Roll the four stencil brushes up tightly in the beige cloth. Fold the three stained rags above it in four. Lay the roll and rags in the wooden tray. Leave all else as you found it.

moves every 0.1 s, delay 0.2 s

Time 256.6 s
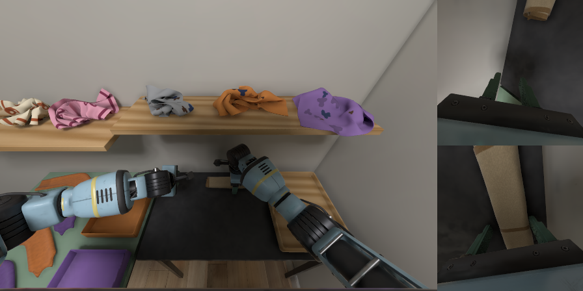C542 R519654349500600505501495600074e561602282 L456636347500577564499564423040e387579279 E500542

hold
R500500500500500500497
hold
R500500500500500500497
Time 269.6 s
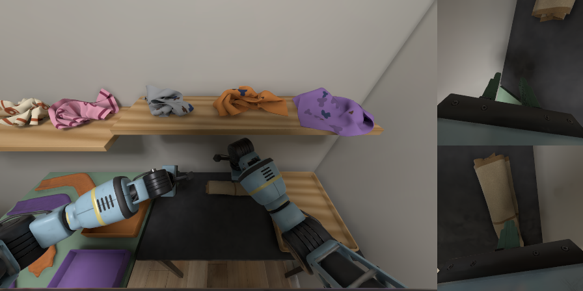C542 R519641346500599511501489599000e557607276 L456636347500577564499564423040e389591272 E500542

R521503499498500500540 L524507500486500500532
R522503498497500500540 L527506499485500500500
R522503498497499500540 L527506498485500500500
R522502499498500500532 L526506499485500500500
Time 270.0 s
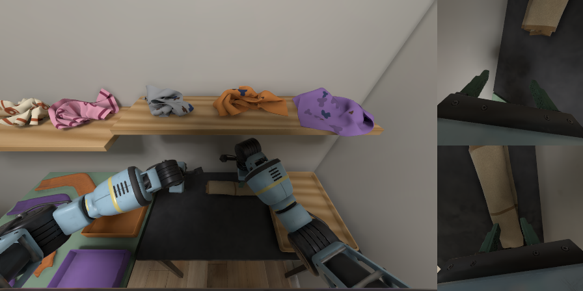C542 R526642346500600509501491600050e561608276 L465639347500587549499549413090e397592278 E500542

R522503498498500500500 L526506499484500499500
R522503498497500499500 L527506499485500499500
R522502498497500499500 L527506499485500500500
R521502499498500500500 L526505499485500500500
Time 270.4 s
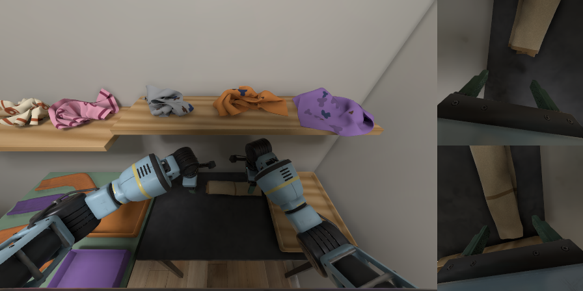C542 R537643345500600504501496600090e568608275 L478642346500597525499525403090e415591287 E500542

R521503499498500500500 L525504499486500500500
R517502499498500500500 L521503498488500500500
R512501499 L515502499492500500500
R506500499499500500500 L507501500496500500500
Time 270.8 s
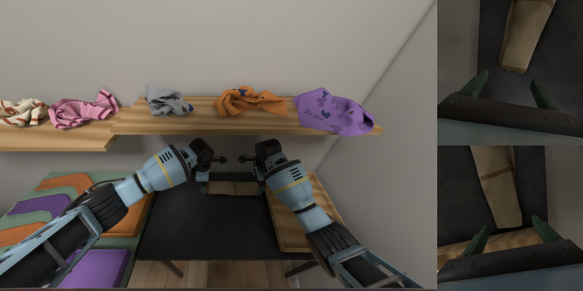C542 R545644344501600501501499600090e572608274 L488644346500600506499506400090e427589291 E500542

hold
hold
hold
R500503500500500500497 L500504500500500500496
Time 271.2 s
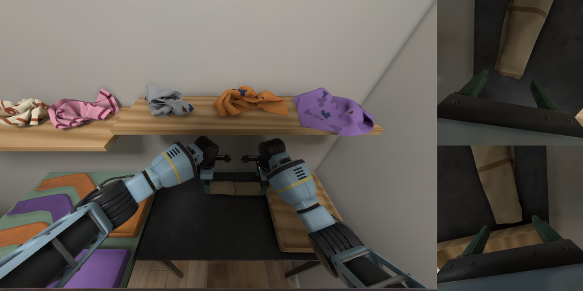C542 R547644344500600500501500600090e574608274 L491644345500600500499500400090e434587293 E500542

R500507500 L501507500
R500511499500500500497 L501510500
R500513499 L501513500
R500514499 L501515500
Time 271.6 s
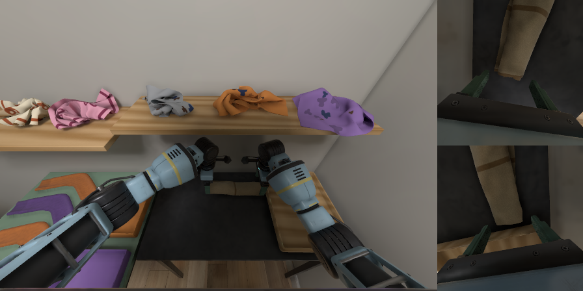C542 R547647344500600500501500600084e574609273 L491646346500600500499500400086e435588292 E500542

R500513500 L502513501
R499511500 L501510501500500500497
R499508499 L501508500
R500504499500500500497
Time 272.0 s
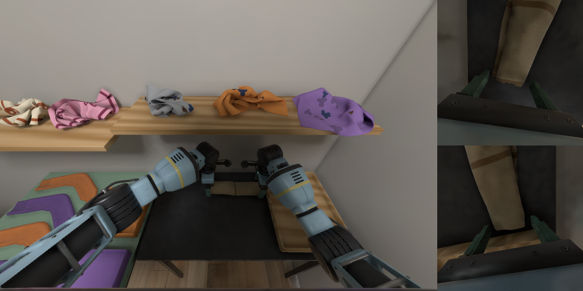C542 R547652344500600500501500600084e574610272 L492652346500600500499500400086e436590292 E500542

R500501500
hold
hold
hold
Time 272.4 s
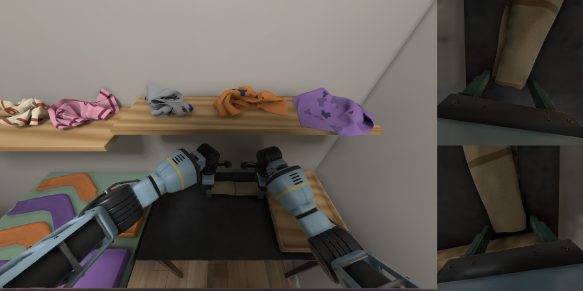C542 R547653344500600500501500600081e573610272 L492653346500600500499500400083e437590291 E500542

hold
R500500500500500500497 L500500500500500500497
L500500500500500500496
R500500500500500500497 L500500500500500500497
hold
R500500500500500500497 L500500500500500500497
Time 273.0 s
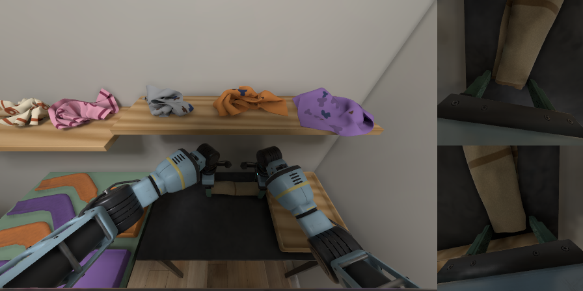C542 R547653344500600500501500600078e573610272 L492653346500600500499500400079e437590291 E500542

hold
R500500500500500500497 L500500500500500500497
hold
R500500500500500500497 L500500500500500500497
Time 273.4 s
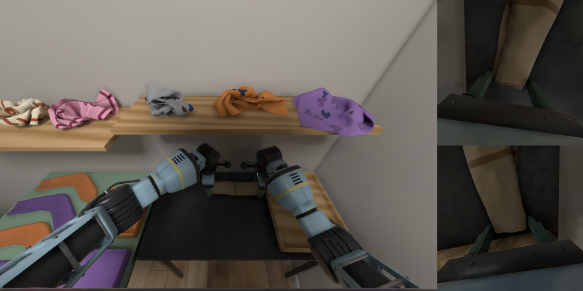C542 R547653344500600500501500600072e573610272 L492653346500600500499500400074e437590291 E500542

hold
R500500500500500500497 L500500500500500500497
R500501500
R500501500500500500497 L500500500500500500497
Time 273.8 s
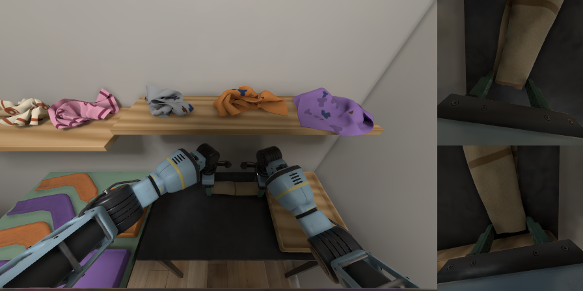C542 R547653344500600500501500600063e573610272 L492653346500600500499500400065e437590291 E500542

R500501500
R500501500500500500497 L500500500500500500497
R500502500
R500502500500500500497 L500501500500500500497
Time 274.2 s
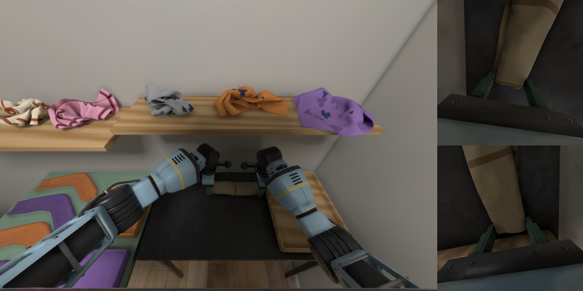C542 R547654344500600500501500600060e573610272 L492653346500600500499500400062e437590291 E500542

hold
R500502500500500500497 L500501500500500500497
L500501500
R500501499500500500497 L500501500500500500497
